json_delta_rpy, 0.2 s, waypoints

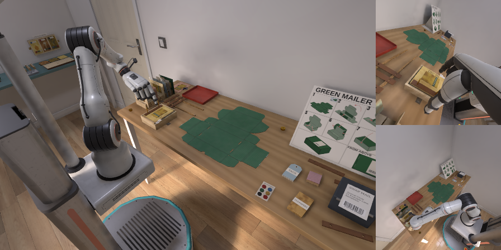R 468 255 136, 11 -10 -99, 1 -99 10, 86, tips 22 -8 177, 22 136 179, 8 62 106, -14 57 94, -30 55 84. Base. Camera -144 -701 749, 55 58 -60, 66 -74 -10

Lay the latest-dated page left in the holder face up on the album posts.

{"arm": {"position": {"x": 17.5, "y": 12.1, "z": 19.2}, "rotation": {"roll": 0.1, "pitch": 0.7, "yaw": 8.5}, "grip": 0.54, "thumb": {"thumb_x": 0.0, "thumb_y": 7.6, "thumb_z": -0.5}, "index": {"index_x": 0.0, "index_y": -10.0, "index_z": -1.0}, "middle": {"middle_x": 0.0, "middle_y": 0.0, "middle_z": -0.1}, "ring": {"ring_x": -0.1, "ring_y": 0.2, "ring_z": -0.1}, "little": {"little_x": 0.5, "little_y": -0.1, "little_z": 0.0}}, "base": {"forward": 0.1, "left": -0.3, "turn_left": 0.0}}
